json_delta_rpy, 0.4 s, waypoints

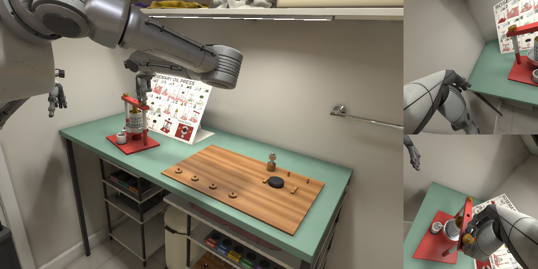R 557 -46 1068, -1 -1 -100, 66 75 -1, 23, tips 15 31 133, 26 70 135, 7 69 135, -11 44 66. L 370 236 1032, 0 0 -100, -82 -57 0, 104, tips 9 10 133, 25 -112 135, 6 -113 135, -11 -113 131. Base. Camera -316 -718 1370, 84 38 -38, 43 -90 3

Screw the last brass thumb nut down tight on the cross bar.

{"right": {"position": {"x": 1.6, "y": -1.4, "z": 0.7}, "rotation": {"roll": 0.8, "pitch": 0.2, "yaw": 47.4}, "grip": 0.20, "thumb": {"thumb_x": 0.1, "thumb_y": 1.3, "thumb_z": -0.3}, "index": {"index_x": 0.4, "index_y": -1.0, "index_z": 0.0}, "middle": {"middle_x": 0.0, "middle_y": 0.0, "middle_z": -0.5}, "ring": {"ring_x": 0.0, "ring_y": -0.3, "ring_z": -0.2}}, "left": {"position": {"x": 0.4, "y": 0.3, "z": -0.2}, "rotation": {"roll": 0.0, "pitch": 0.0, "yaw": -0.2}}, "base": {"forward": 0.0, "left": 0.1, "turn_left": 0.0}}
